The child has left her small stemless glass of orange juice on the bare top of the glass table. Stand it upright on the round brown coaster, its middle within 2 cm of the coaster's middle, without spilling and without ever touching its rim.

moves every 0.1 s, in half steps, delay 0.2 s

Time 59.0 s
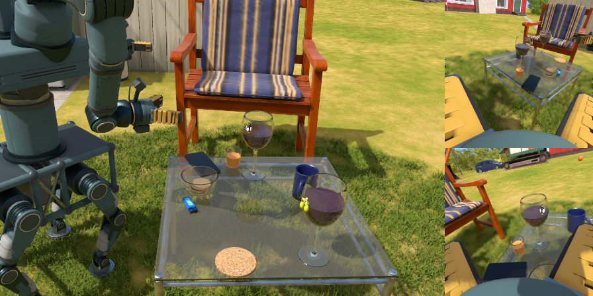C526 R468603516585507552552504415087e443524458 L423597650575507434434506425087e334527681

hold
R503506505499500502500
R510514513498502503500
R520528523497504508500
R529540534494504511500
R539554544492506517500
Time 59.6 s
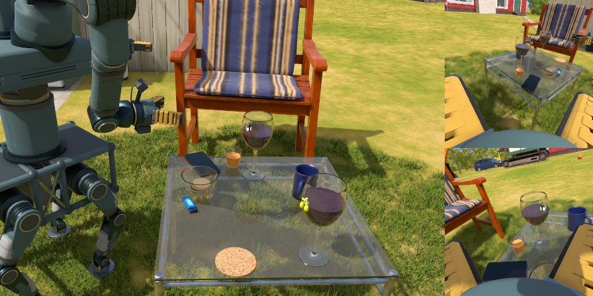C526 R469605518585509551551504414087e444525458 L423597650575507434434506425087e334527681

R546564552489510520500
R546566557487512523500
R546568557484512526485
R545568559485512529500
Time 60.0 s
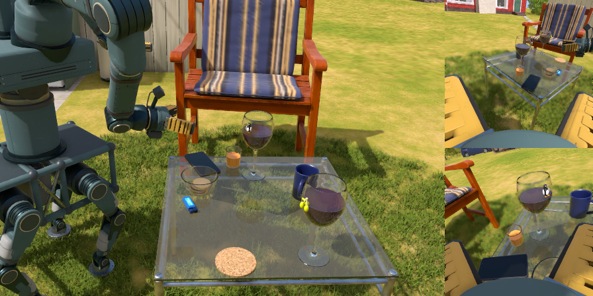C526 R478617527586522546546505411087e450532464 L423597650575507434434506425087e334527681

R545568562485512529500
R545566562486512527500
R544566560487512526500
R542564559487510523500e535532566
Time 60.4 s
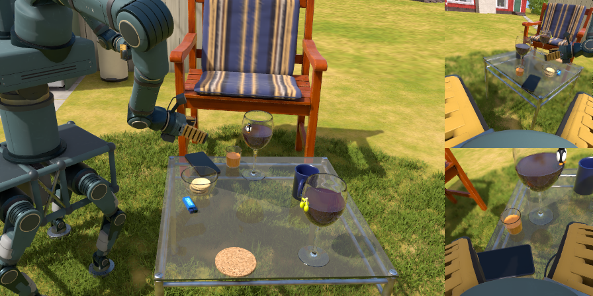C526 R487631540583542536538503408073e459540476 L423597650575507434434506425087e334527681

R537558553489508520500e525532558
R533546539492506514500
R526536526
R517522511498500503500
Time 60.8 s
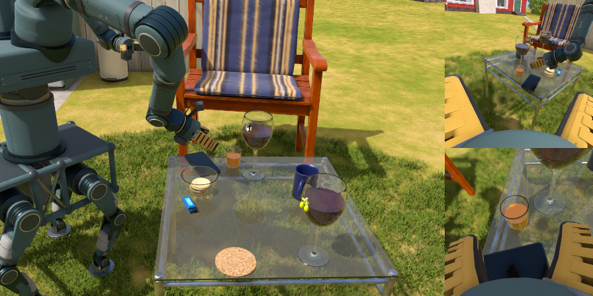C526 R496644551578557526531501405073e466547489 L423597650575507434434506425087e334527681

hold
hold
hold
R502502501
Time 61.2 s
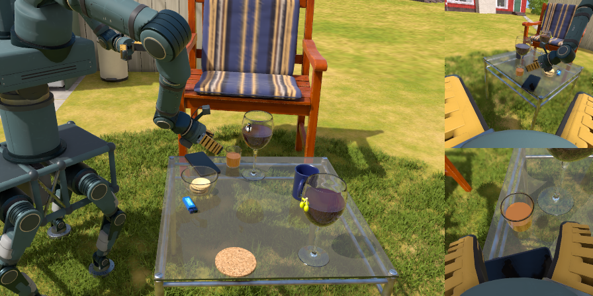C526 R499648554577559525531500405073e468550494 L423597650575507434434506425087e334527681

R510510503
R519522508
R534538512500502500500
R544552515
R549556516
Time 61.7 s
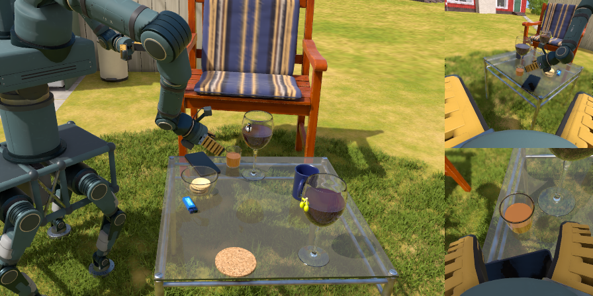C526 R501650554577559525531500405073e468551496 L423597650575507434434506425087e334527681

R546552513
R536540513
R523526506
R510512503502500501500
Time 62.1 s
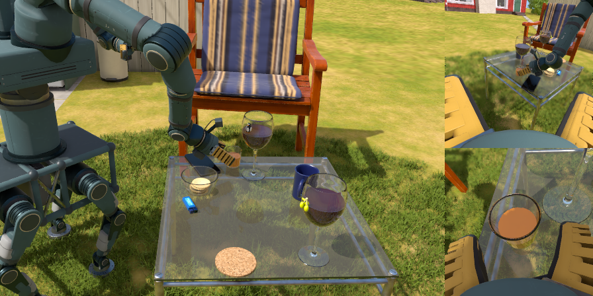C526 R510661558577559524530500405073e468560503 L423597650575507434434506425087e334527681

hold
hold
R500500500500500500465
hold
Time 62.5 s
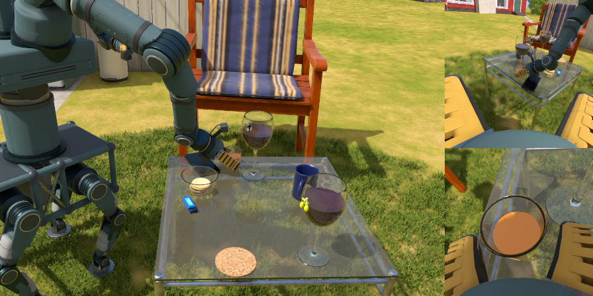C526 R514664559577559525530501405073e467562505 L423597650575507434434506425087e334527681

hold
hold
hold
hold
hold
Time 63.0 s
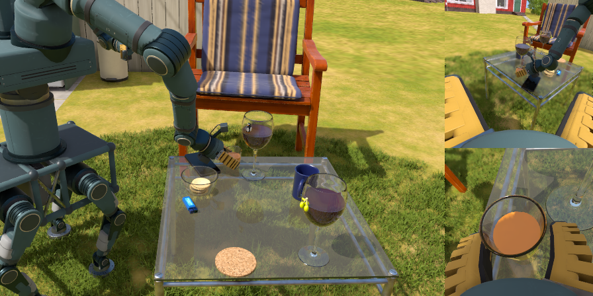C526 R514664559577559525530500405049e467562505 L423597650575507434434506425087e334527681

hold
R500498500
R498490499
R497480500e503486490
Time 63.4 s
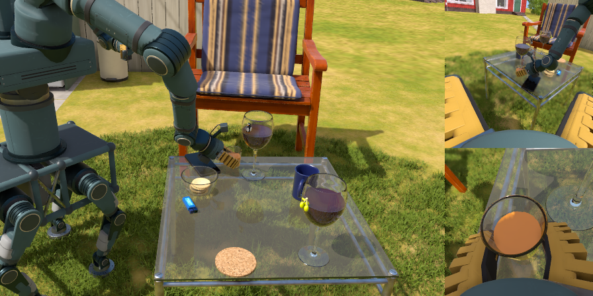C526 R514664559577559525530500405047e467562505 L423597650575507434434506425087e334527681

R490466503e505476484
R481458505
R475460506
R478470505
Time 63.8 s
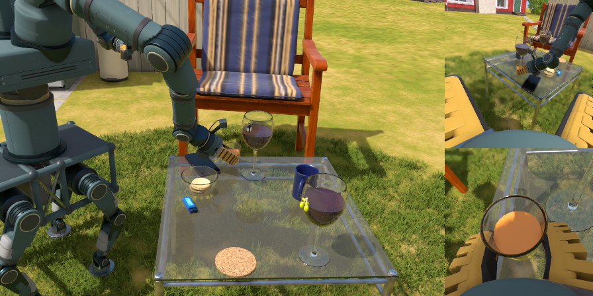C526 R512660559577559525530500405047e468560504 L423597650575507434434506425087e334527681

R486484504
hold
hold
hold
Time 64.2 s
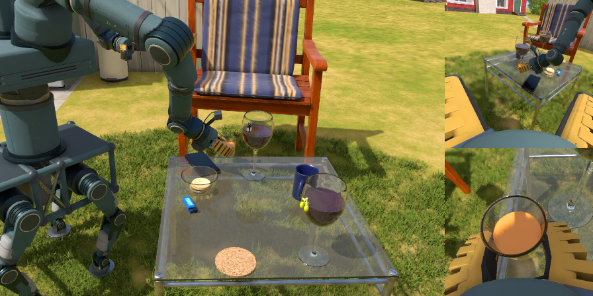C526 R508654560577559525530500405047e469555502 L423597650575507434434506425087e334527681

R491492493
R481484482498502499500
R471472466498506499500
R467466451500508500500
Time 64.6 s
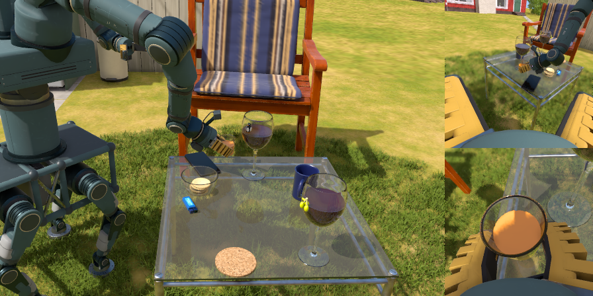C526 R508654559577559525530500405047e469554501 L423597650575507434434506425087e334527681

R472462426500512500500e485462439
R481462408500514500500e476462430
R494468395501516498500
R504478393501518498500
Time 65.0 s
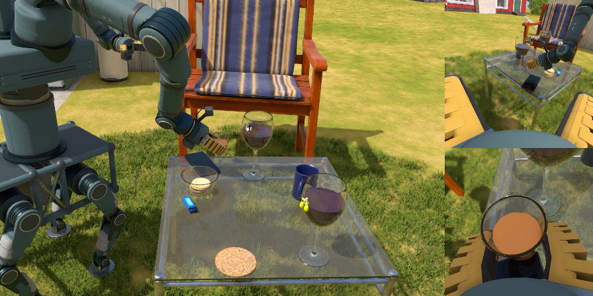C526 R501646547579559519523500403047e468548493 L423597650575507434434506425087e334527681

R511490386500520500500
R516496387500520500500
R520502388498520499500e471484456
R520506391498522499500e471492462
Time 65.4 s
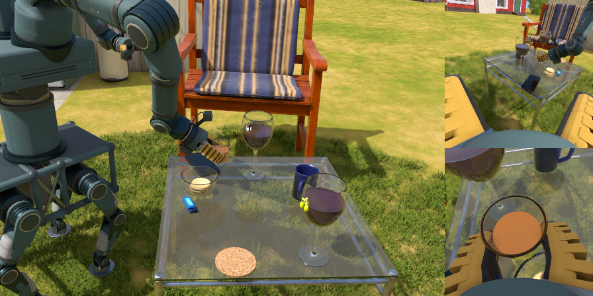C526 R502642524580559509510500401047e462541480 L423597650575507434434506425087e334527681

R521512387500524500500e470496464
R520516391500522500500e472498468
R519518393500522500500e476508476
R518520391500522500500e476512479
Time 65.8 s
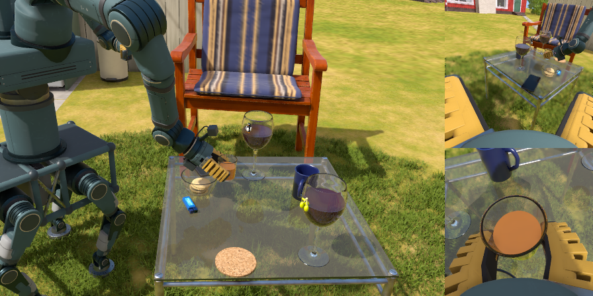C526 R507644501581559496495500400047e456538471 L423597650575507434434506425087e334527681

R514522389500522500500e473512476
R512526392500520500500
R511526393500520500500
R509524389499520502500
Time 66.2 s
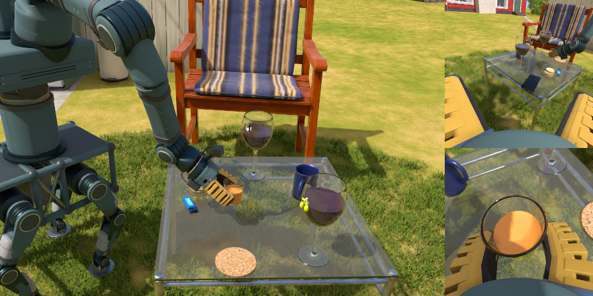C526 R510649478579558484480500402047e451541466 L423597650575507434434506425087e334527681

R504524393499516502500
R500524398500514500500
R497520411500512500500
R496518425500510500500
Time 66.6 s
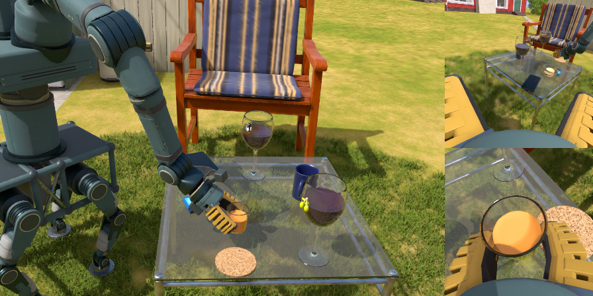C526 R512654459577559475469500405047e447546464 L423597650575507434434506425087e334527681

R495516442e478528493
R494518459e477528494
R496520479
R496524492
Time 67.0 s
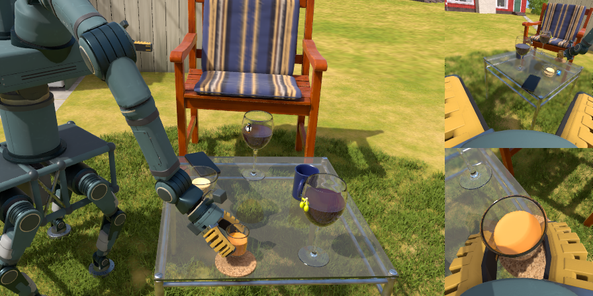C526 R511658441575559470462500407047e442551462 L423597650575507434434506425087e334527681

R499520502
R500514500
hold
hold
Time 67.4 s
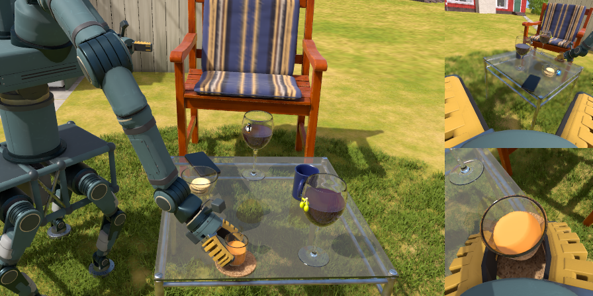C526 R511663440575559470462500407047e440557463 L423597650575507434434506425087e334527681

hold
R499502502500500500524
hold
hold
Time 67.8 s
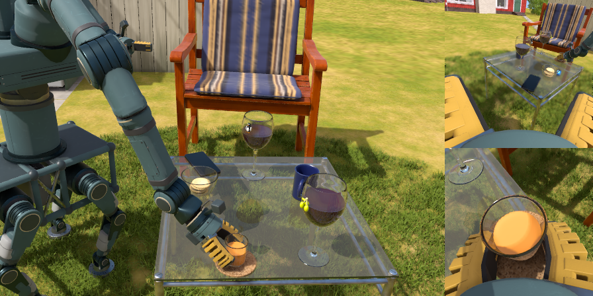C526 R511663440575559470462500407047e440558463 L423597650575507434434506425087e334527681

R500502500
hold
hold
R496494502
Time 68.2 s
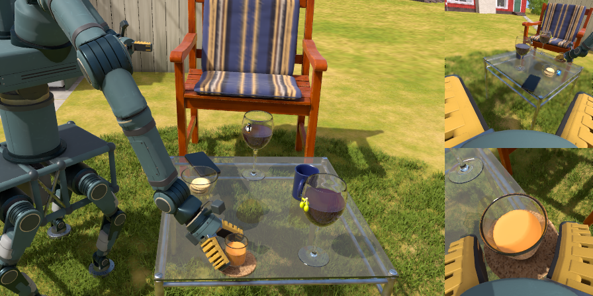C526 R511663440575559470462500407072e440558463 L423597650575507434434506425087e334527681

R485486506
R470472512
R455456518
R447438522
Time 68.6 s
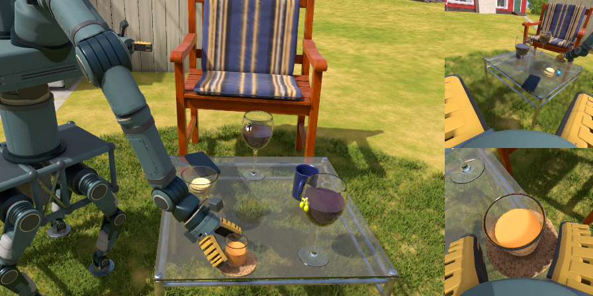C526 R509662441575559470462500407072e439556462 L423597650575507434434506425087e334527681

R441426522
R446422523
R451420520e483414476
R463432517e481430482
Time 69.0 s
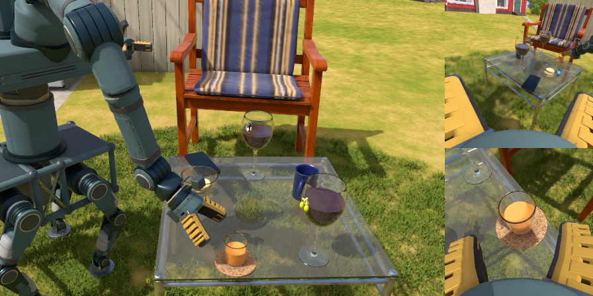C526 R498648445575559469462500407072e437541456 L423597650575507434434506425087e334527681

R476448511500500500500
R487468507
R492488504
hold
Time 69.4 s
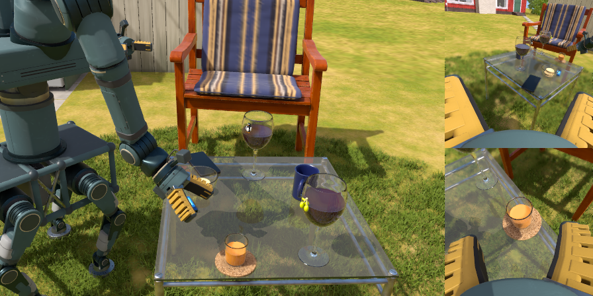C526 R491635448575559469462500407072e434526452 L423597650575507434434506425087e335527681

R501500498
hold
hold
hold
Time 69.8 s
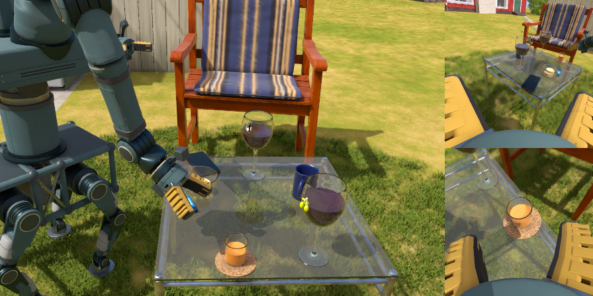C526 R490635448575559469462500407072e434524452 L423597650575507434434506425087e335527681

hold
hold
hold
hold
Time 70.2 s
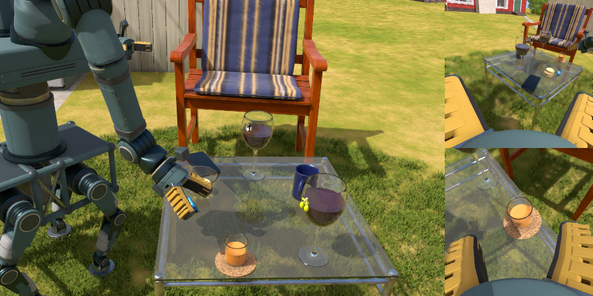C526 R490635448575559469462500407072e434525452 L423597650575507434434506425087e335527681

hold
hold
hold
hold
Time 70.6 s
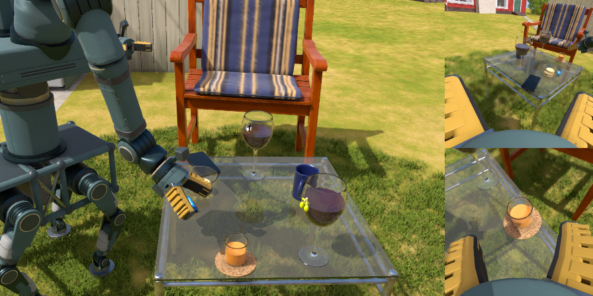C526 R490635448575559469462500407072e434525452 L423597650575507434434506425087e335527681

hold
hold
hold
hold
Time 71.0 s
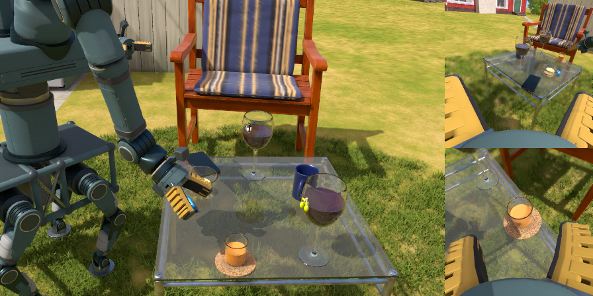C526 R490635448575559469462500407072e434525452 L423597650575507434434506425087e335527681

done
